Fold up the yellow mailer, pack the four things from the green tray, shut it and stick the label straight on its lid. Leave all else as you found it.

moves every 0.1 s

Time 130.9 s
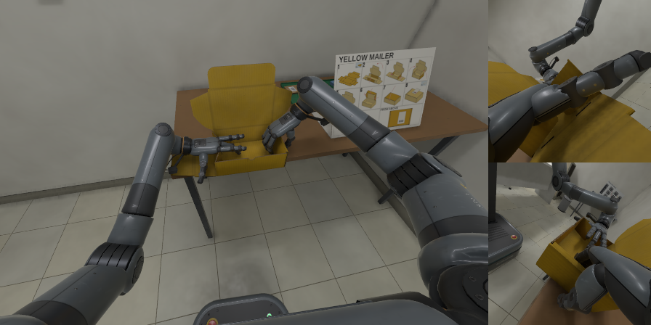C548 R531621376500600500404500473040t517519623i526577624m506575625r485575621e587575307 L481629368552583519416554493096t623500532i534355594m506399630r478351591e431610274 E493549

hold
hold
Ri500501500
R500502502m500499500 L497515499
L497516497497500498500
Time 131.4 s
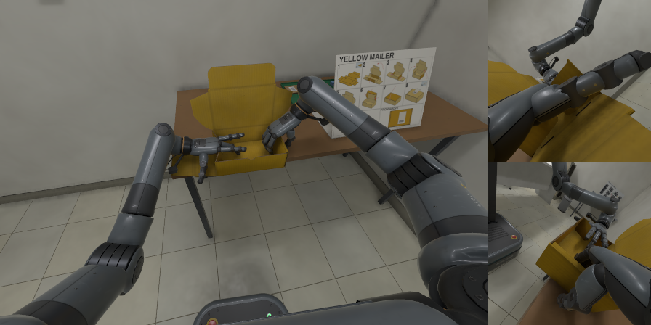C548 R531621376500600500404500473041t517519623i526578625m506575625r485575621e587575306 L481629368552583518416554493096t623500532i533357596m506400630r477348587e431610274 E493549

L497517496495500498500
Ri500499499 L497517495494499498500
Ri500498499 L497518495494499498500
Ri500497500 L497518495495500498500
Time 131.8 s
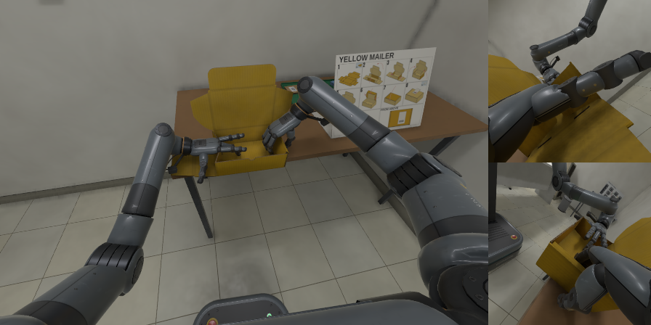C548 R531621377500600500404500473041t517519623i526577624m506575625r485575621e587575307 L481629367553584514417554489096t623500532i533357596m506399630r477348587e431610274 E493549

L497518495496500498500m500502500r501506509
Li500500499m500504499r501509513
Ri500498500 Li500499498r501510514
L497517498498500498500i500498497m500504499r501508510
